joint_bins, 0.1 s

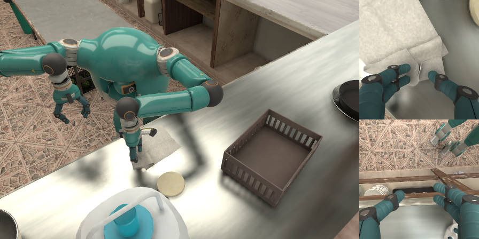R joints 128 56 -66 108 113 -101 -51, 425 -72 112, 0 0 -100, -70 71 0, 50, tips 0 -34 146, 12 33 147, -12 33 147. L joints 112 68 -67 103 -79 97 73, 503 178 28, 0 0 -100, 98 18 -1, 30, tips 0 24 145, 12 -23 146, -12 -23 146. Torso joints 385. Camera 1063 426 816, -69 -11 -71, -15 99 0

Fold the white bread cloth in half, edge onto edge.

128 128 128 128 128 128 128 102 128 128 128 128 128 128 128 128 128 128 128 128 128 128 128 128 49 128 125 128 128 131 128 128 131 128 128
